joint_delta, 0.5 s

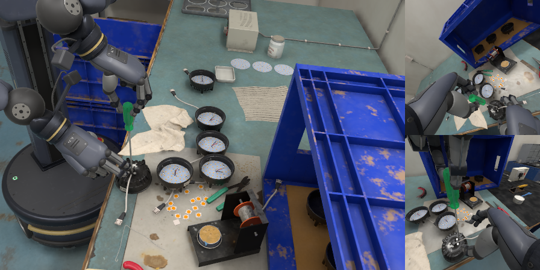R joints 84 42 -110 92 60 -20 78, 607 -86 123, -5 56 -83, 100 9 0, 53, tips 15 13 125, 24 81 125, 7 81 125, -10 41 66, -21 39 59. L joints 96 -12 -96 51 67 -106 111, 614 -50 264, -4 2 -100, -59 -81 1, 12, tips 15 -33 124, 23 -59 125, 6 -61 125, -10 -43 56, -22 -42 51. Torso joints 695. Camera 1139 -360 743, -52 53 -67, 65 75 9

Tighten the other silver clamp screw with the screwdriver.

R414469529444508618504501t500500500i500500500m500500500r500500500l500500500 L500500500502500499501488t503480493i499510496m500509496r500500500l501501501
